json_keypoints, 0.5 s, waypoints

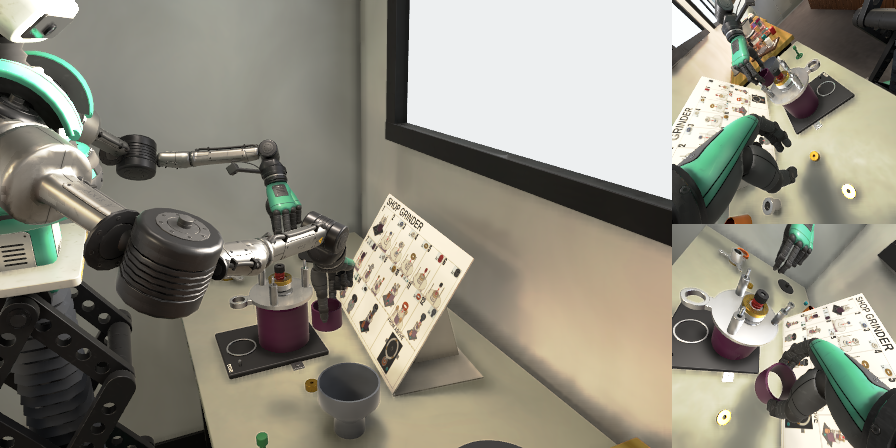R 478 -130 149, 1 0 -100, 45 89 0, 54, tips 15 12 124, 24 80 126, 6 80 125, -10 42 56, -22 41 51. L 483 210 166, 0 -1 -100, 0 100 -1, 30, tips 15 -24 124, 24 -69 125, 6 -69 125, -10 -40 66, -21 -39 59. Base. Camera 172 -972 651, 34 87 -35, 93 -37 -2
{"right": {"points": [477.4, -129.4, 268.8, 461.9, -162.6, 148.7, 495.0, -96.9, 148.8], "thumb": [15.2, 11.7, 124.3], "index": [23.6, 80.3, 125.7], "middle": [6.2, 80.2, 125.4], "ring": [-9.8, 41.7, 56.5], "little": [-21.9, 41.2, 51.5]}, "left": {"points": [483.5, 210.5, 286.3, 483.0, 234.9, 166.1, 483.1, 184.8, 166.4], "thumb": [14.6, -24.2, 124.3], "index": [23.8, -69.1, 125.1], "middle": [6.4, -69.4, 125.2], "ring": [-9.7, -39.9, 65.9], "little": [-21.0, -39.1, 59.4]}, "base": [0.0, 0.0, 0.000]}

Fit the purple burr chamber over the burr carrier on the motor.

{"right": {"points": [446.2, -54.9, 357.6, 427.1, -77.7, 237.6, 465.5, -33.0, 237.5], "thumb": [16.0, 27.0, 122.5], "index": [22.8, 73.1, 125.1], "middle": [6.2, 72.0, 123.6], "ring": [-10.8, 42.5, 55.6], "little": [-21.8, 42.0, 50.6]}, "left": {"points": [483.5, 210.5, 286.3, 483.0, 234.9, 166.2, 483.1, 184.8, 166.4], "thumb": [14.7, -24.0, 124.3], "index": [23.8, -69.6, 125.1], "middle": [6.6, -69.2, 125.2], "ring": [-9.8, -39.9, 65.4], "little": [-20.8, -39.1, 59.5]}, "base": [-0.1, 0.0, 0.000]}
